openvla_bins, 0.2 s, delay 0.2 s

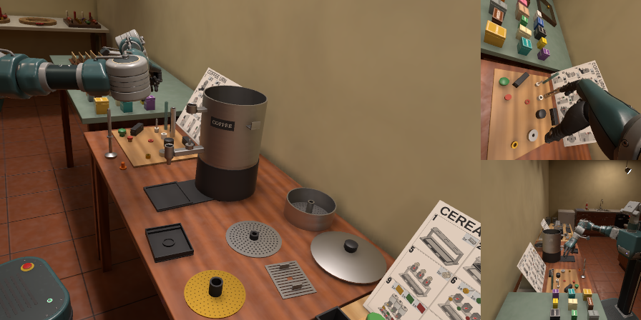R -336 -246 1336, 6 88 47, 14 -48 87, 94, tips 15 -8 124, 24 102 126, 6 102 125, -10 40 66, -22 39 59. Base. Camera 656, 12 -89 -45

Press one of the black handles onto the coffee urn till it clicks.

149 147 150 130 108 110 250 128 128 128 128 128 128 128 128 128 128 128 128 128 128 128 128 128 128
